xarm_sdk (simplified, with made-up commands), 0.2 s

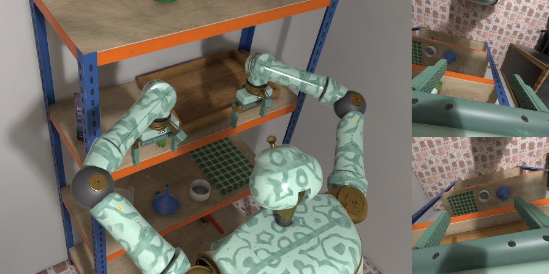R 497 -257 144, -1 0 -100, 0 100 0, 110. L 454 115 192, -1 0 -100, 0 100 0, 110. Camera -323 598 1157, 55 -46 -69, -55 -83 12
right.set_servo_cartesian([496.9, -256.7, 144.2, 179.9, -0.4, -179.9])
right.set_gripper_position(850)
left.set_servo_cartesian([454.3, 114.7, 192.1, -179.9, -0.3, -180.0])
left.set_gripper_position(850)

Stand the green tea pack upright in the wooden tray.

right.set_servo_cartesian([497.5, -256.8, 124.6, 179.8, -0.4, -179.9])
left.set_servo_cartesian([459.1, 113.7, 167.6, -180.1, -1.0, -180.0])
